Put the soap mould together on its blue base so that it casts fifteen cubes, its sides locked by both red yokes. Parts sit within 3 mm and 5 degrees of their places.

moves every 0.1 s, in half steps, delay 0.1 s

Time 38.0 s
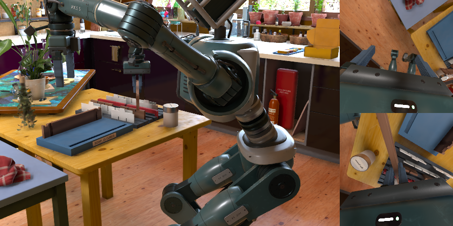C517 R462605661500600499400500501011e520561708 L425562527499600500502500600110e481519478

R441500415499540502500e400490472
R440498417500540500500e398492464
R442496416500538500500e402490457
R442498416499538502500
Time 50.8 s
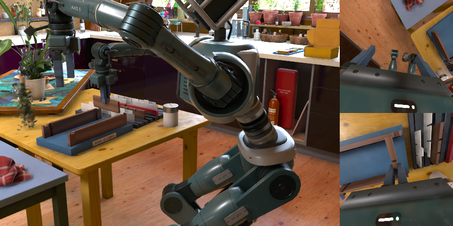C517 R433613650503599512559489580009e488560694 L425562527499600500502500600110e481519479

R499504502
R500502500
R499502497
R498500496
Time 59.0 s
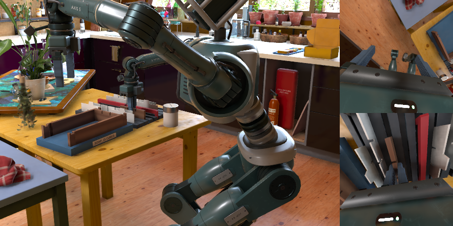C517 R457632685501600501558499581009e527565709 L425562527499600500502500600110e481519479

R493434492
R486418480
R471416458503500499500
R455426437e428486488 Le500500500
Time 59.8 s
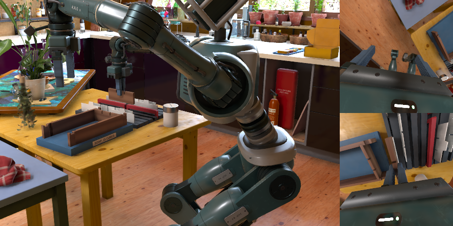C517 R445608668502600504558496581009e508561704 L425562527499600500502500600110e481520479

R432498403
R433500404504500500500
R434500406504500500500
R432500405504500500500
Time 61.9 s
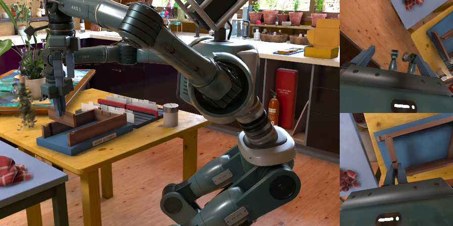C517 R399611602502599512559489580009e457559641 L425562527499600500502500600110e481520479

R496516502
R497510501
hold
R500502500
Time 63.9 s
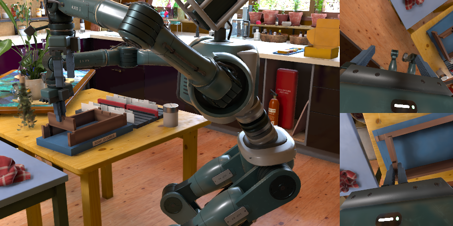C517 R398616602503600506559493580009e458562644 L425562527499600500502500600110e481520479

hold
hold
R500504500498500503500
R501508503495500504500
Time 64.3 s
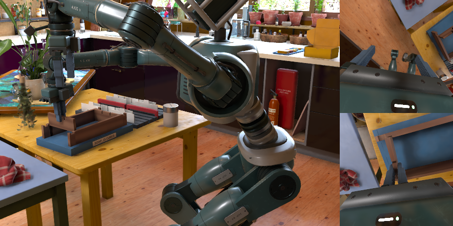C517 R398616603503600504559495581009e458563645 L425562527499600500502500600110e481520479

R501516503494500503500
R501520503
R502528501499500502500
R499530502
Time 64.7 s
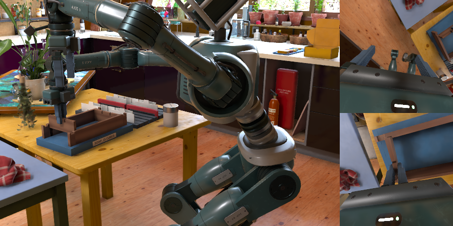C517 R399619603501600501559499581009e458564648 L425562527499600500502500600110e481520479

R499530502
R500526500
R500520500
R500514500
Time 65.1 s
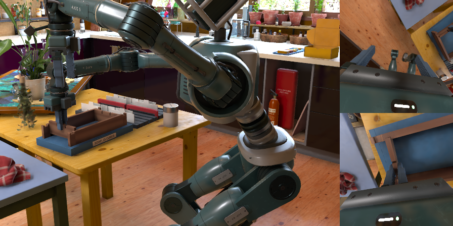C517 R399625603500600501559499581009e458567648 L425562527499600500502500600110e481520479

R500508500
R500506500
hold
hold
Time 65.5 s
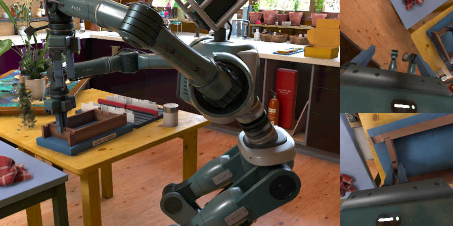C517 R398627603500600501559499581009e458568648 L425562527499600500502500600110e481520479

R500502500500500500516
hold
hold
hold
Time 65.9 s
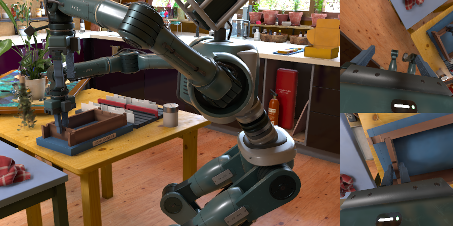C517 R398628603500600501559499581023e458569648 L425562527499600500502500600110e481520479

hold
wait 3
R500496500
R500490500
R500472500
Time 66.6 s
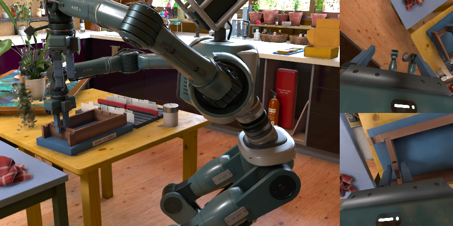C517 R398627603500600501559499581025e458568648 L425562527499600500502500600110e481520479

R502456504500500500493
R512452530
R524460562
R534478589
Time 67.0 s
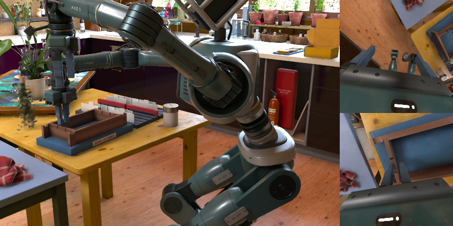C517 R400619607500600501559499581018e459565651 L425562527499600500502500600110e481520479

R539490601
R542498607
R542500607e552496590
R542500607e558494580
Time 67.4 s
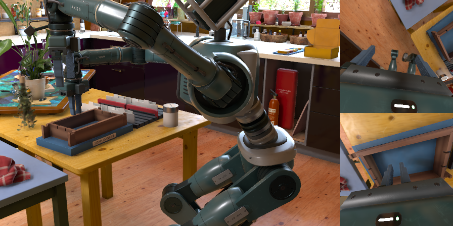C517 R408617628500600501559499581018e467564670 L425562527499600500502500600110e481520479

R540500606
R540502606
R542500607
R542500607
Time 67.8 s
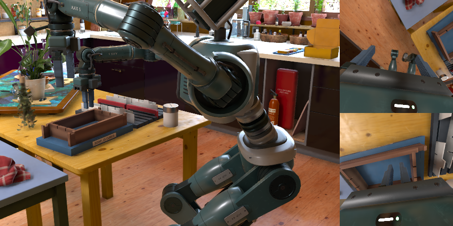C517 R417617653500600501559499581018e483563690 L425562527499600500502500600110e481519479

R543500606
R541500605500498500500
R540500606
R538502603
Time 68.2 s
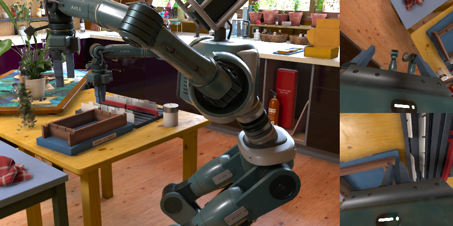C517 R425617672500600501558499581018e494564698 L425562527499600500502500600110e481519479

R535506594
R528514572
R519522548
R508520523
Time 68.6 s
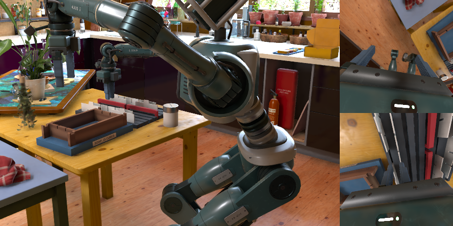C517 R432619690500600501558499581018e505564703 L425562527499600500502500600110e481519479

R502512508
R500506500
hold
hold
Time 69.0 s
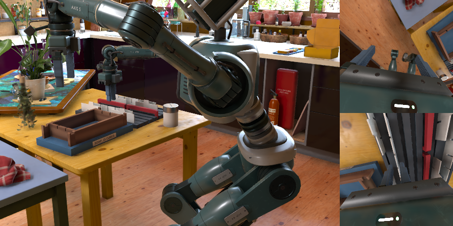C517 R432621692500600501558499581018e507565704 L425562527499600500502500600110e481519479

hold
R500506500
R500514500
R500528500
R500540500
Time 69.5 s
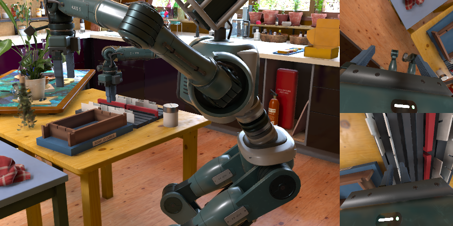C517 R432623692500600501558499581018e506565704 L425562527499600500502500600110e481519479

R500544500
R500538500
R500528500
R500518500
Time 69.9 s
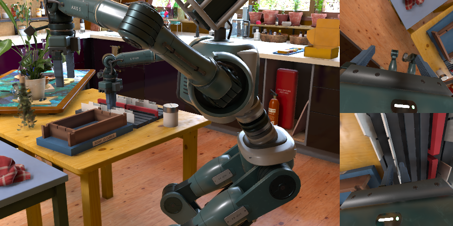C517 R432631692500600501558499581018e506567704 L425562527499600500502500600110e481519479

R500508500
hold
hold
R500500500500500500482
hold
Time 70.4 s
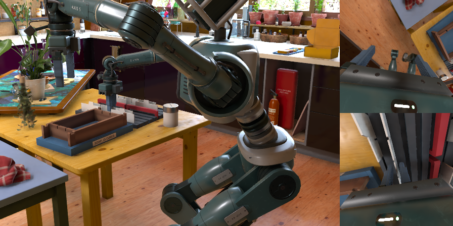C517 R432633692500600501558499581018e506568704 L425562527499600500502500600110e481519479

hold
hold
hold
hold
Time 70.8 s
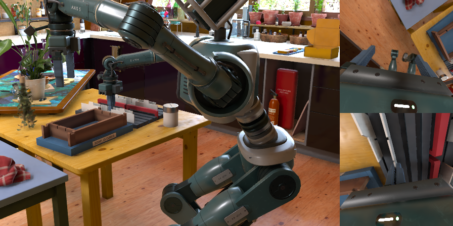C517 R432633692500600501558499581002e506568704 L425562527499600500502500600110e481519479

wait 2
R500498500
R500492500e497488501
R500476500e502486501
R501458498
R499438490
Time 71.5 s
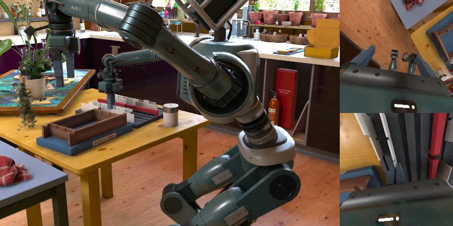C517 R432630692500600501558499581002e506566704 L425562527499600500502500600110e481519479

R493422480501496498500
R488424465501484498500
R485438454500472500500
R484456452500464500500
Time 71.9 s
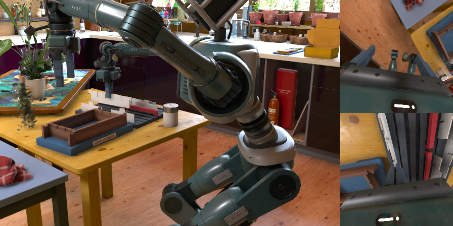C517 R431615687501600501552498585002e504563703 L425562527499600500502500600110e481519479

R483470453500460500500
R484480456498460499500
R485486459498460499500
R486490457500460500500
